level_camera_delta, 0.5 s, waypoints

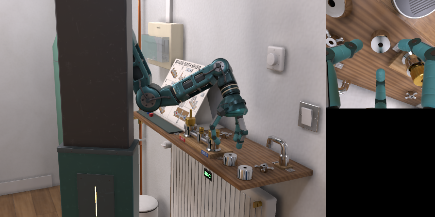R 229 425 1251, 0 100 0, -46 0 89, 68, tips 0 -43 152, 37 21 152, -37 21 153. Base. Camera 1458, 0 24 97, 100 0 0

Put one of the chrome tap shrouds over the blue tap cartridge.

R501549501500506499474t500514498i485491497m516491496 B500500500
